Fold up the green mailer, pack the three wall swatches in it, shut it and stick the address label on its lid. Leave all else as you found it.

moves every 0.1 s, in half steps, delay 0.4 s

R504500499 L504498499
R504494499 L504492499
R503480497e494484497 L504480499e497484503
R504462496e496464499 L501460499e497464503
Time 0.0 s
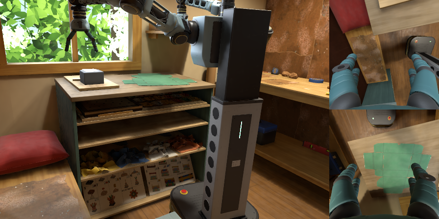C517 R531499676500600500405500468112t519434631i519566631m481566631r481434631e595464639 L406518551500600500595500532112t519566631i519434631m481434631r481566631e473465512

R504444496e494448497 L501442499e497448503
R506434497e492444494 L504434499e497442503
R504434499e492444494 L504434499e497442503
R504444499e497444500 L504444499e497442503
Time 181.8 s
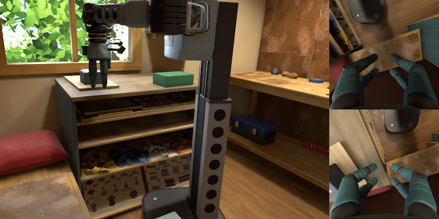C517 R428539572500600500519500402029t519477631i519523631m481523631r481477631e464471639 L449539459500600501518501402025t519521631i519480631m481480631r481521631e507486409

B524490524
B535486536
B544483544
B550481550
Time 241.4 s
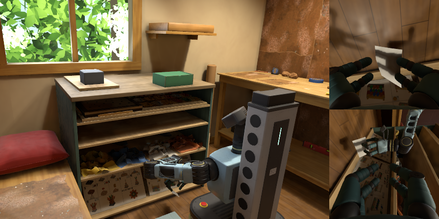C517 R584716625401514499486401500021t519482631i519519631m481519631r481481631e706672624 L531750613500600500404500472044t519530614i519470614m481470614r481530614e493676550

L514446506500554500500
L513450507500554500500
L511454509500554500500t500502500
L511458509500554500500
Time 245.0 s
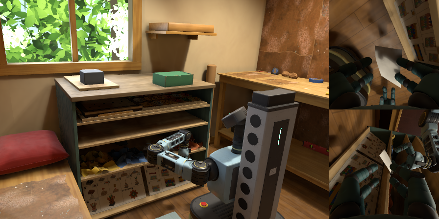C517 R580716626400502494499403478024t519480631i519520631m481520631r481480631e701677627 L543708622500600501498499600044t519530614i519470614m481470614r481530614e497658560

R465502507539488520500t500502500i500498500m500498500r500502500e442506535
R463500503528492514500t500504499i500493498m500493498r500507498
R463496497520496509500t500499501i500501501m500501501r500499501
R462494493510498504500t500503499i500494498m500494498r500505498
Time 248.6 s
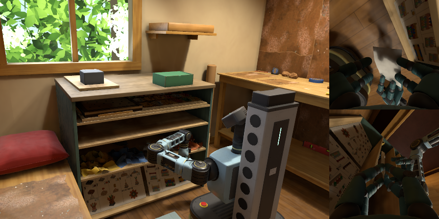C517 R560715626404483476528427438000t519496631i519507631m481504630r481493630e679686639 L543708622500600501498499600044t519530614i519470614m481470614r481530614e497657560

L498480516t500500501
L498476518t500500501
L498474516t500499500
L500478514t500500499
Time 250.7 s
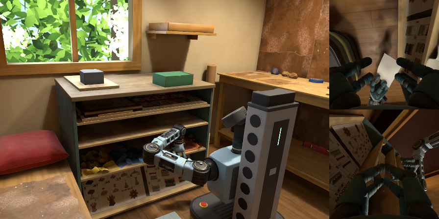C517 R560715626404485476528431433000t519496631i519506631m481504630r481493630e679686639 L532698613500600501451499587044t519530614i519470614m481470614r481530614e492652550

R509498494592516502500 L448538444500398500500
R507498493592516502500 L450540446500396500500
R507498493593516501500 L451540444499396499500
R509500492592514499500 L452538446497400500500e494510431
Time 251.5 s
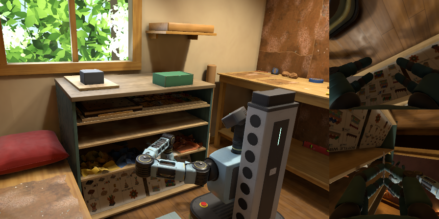C517 R562715624401501487514513402000t519496631i519506631m481504630r481493630e688689633 L514706595500600501400500492044t519530614i519470614m481470614r481530614e485657526

R507506493592500491500e514534461
R507504493593500489500
R509506492592500488500
R507506493589500488500e509550441
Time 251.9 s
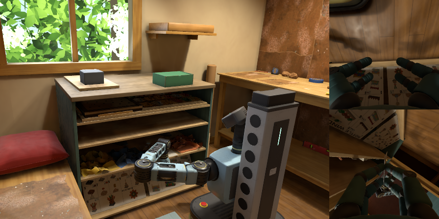C517 R563716623401509493511559420000t519496631i519506631m481504630r481493630e692694627 L508711589500600500412500453044t519530614i519470614m481470614r481530614e484658517

R509506494585500489500e505550439
R506504494568500492500e502544445
R504502496551500495500e500534455
R503500497530500496500
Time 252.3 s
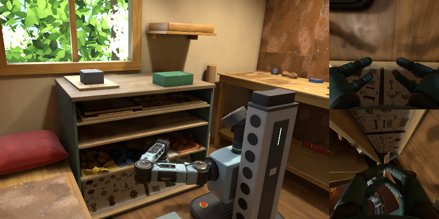C517 R564717622402517499516590459000t519496631i519506631m481504630r481493630e694699620 L508712588500600500414500449044t519530614i519470614m481470614r481530614e484658515

R501500499516500499500
hold
hold
R500500500
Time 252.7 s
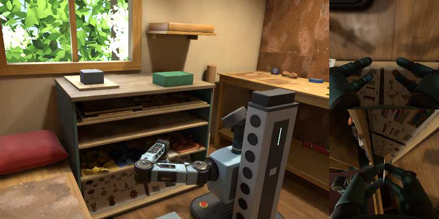C517 R565718622402521506520598494000t519496631i519506631m481504630r481493630e695706612 L508712588500600500414500449044t519530614i519470614m481470614r481530614e484659515

hold
Lt500502502i500498502m500498502r500502502
Lt500510510i500490510m500490510r500510510
Lt500523516i500477516m500477516r500523516
Lt500530514i500469514m500469514r500531514
Rt500514493i500475485 Lt500524507i500473508m500473508r500527508
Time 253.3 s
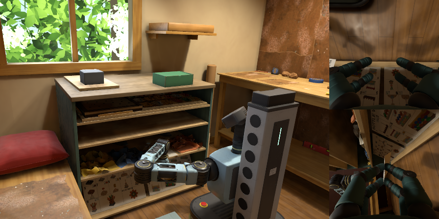C517 R565718622402521507521598498000t519496631i519506631m481504630r481493630e695707610 L508712588500600500414500449044t519530614i519470614m481470614r481530614e484658515

Lt500512502
hold
Rt500513493i500476485m500480487r500520488 Lt500502500i500498500
Ri500477485r500520487 Lt500502500
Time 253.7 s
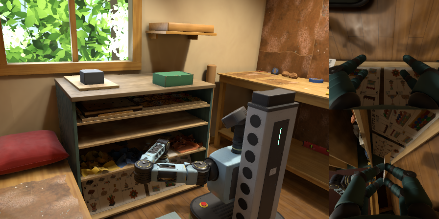C517 R565718622402521507521598498000t519496631i519506631m481504630r481493630e695707610 L508712588500600500414500449086t519552629i519450629m481450629r481550629e484658515

R501498499
R501492499 L501494499
R500486500t500514493r500521488e499488499 L501486499e500486500
R500476500i500476486e499478499 L501476499e500474500
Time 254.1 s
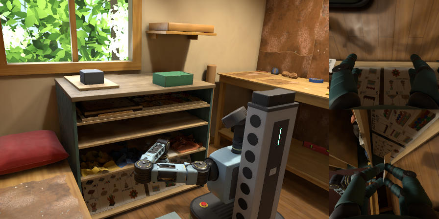C517 R565718622402521507521598498000t519496631i519506631m481504630r481493630e695707610 L508712588500600500414500449112t519564631i519434631m481434631r481566631e484658515

R500468500e499468499 L500468500e500464500
R501460499e500460500 L500460500e500458500
R500452500e500454500 L500452500e499454501
R500444500e500448500 L500444500e500448503
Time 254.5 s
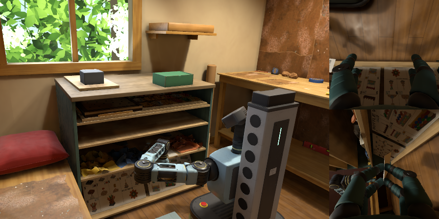C517 R565717622402521507521598498000t519495631i519506631m481504630r481493630e695707610 L508711588500600500414500449112t519566631i519434631m481434631r481566631e484658515

R500436500e499444501 L501436499e500444503
R500432500e500442503 L501432499e500440500
R501436499e500442503 L501436499e500442500
R501442499e500444500 L500442500e500444500
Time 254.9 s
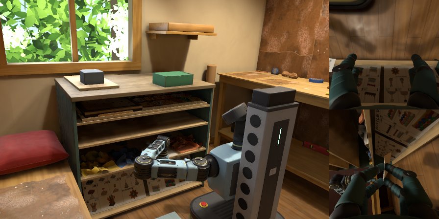C517 R565712622402521507521598498000t519496631i519506631m481504630r481493630e695701610 L508705588500600500414500449112t519566631i519434631m481434631r481566631e484652515

R501442499e500444500 L500442500e500444503
R500442500e500444500 L500442500e500444503
R500440500e499444501 L501440499e499444501
R500444500e500444500 L501444499e500444500
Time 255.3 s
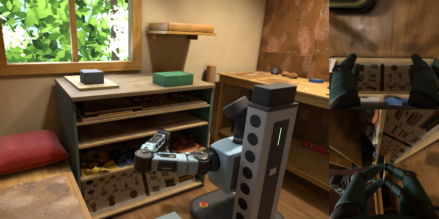C517 R565701622402521507521598498000t519496631i519506631m481504630r481493630e695692610 L508695588500600500414500449112t519566631i519434631m481434631r481566631e484643515

R500444500e500444500 L501444499e500444500
R501446499e500444500 L500446500e500444500
R501446499e500444500 L500446500e500446503
R501444499e500444500 L500442500e500444503
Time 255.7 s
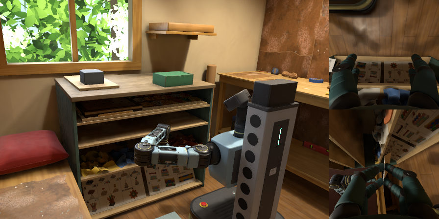C517 R565692622402521507521598498000t519496631i519506631m481504630r481493630e695683610 L508686588500600500414500449112t519566631i519434631m481434631r481566631e484634515

R500444500e500444500 L501442499e499444501
R500440500e499444501 L501440499e500442500
R500442500e499444501 L501442499e500444500
R501442499e500444500 L500442500e499444501
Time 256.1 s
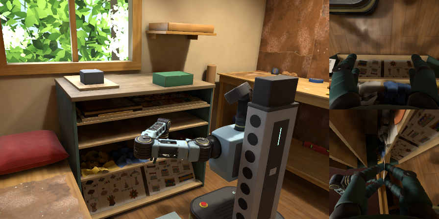C517 R565684622402521507521598498000t519496631i519506631m481504630r481493630e695675610 L508677588500600500414500449112t519566631i519434631m481434631r481566631e484625515

R501444499e500444500 L500444500e500444503
R501444499e500444500 L500444500e500444503
R500444500e500444500 L501446499e500444500
R500442500e500442500 L501442499e500444500
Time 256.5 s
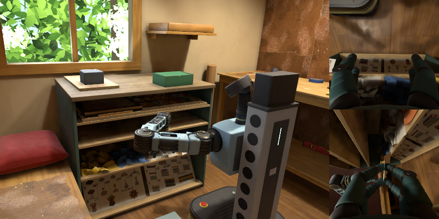C517 R565674622402521507521598498000t519496631i519506631m481504630r481493630e695666610 L508668588500600500414500449112t519566631i519434631m481434631r481566631e484616515

R500442500e500442500 L501442499e500442500
R501440499e500442500 L501440499e500442503
R501442499e500442500 L501442499e500442503
R501440499e500442500 L501440499e500442503
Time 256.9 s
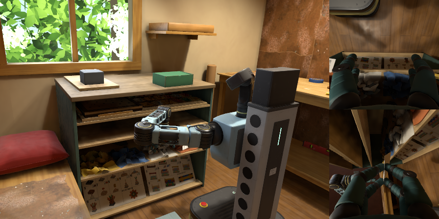C517 R565666622402521507521598498000t519496631i519506631m481504630r481493630e695657610 L508659588500600500414500449112t519566631i519434631m481434631r481566631e484607515

R501440499e500442500 L500440500e500442503
R501442499e500442500 L500442500e500442503
R500442500e500442500 L500442500e500442503
R500440500e499440501 L501440499e500440500
